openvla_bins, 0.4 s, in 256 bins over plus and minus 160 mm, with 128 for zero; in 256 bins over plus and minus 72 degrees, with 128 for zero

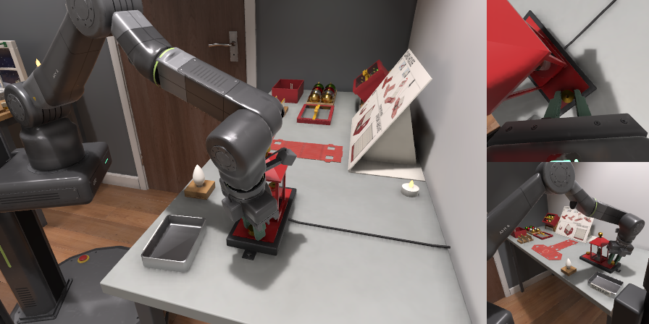R 21 129 628, 13 70 70, 59 52 -62, 25. Base. Camera 451, -4 -88 -47

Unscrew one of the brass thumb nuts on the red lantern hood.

128 128 127 116 65 65 44 128 128 128
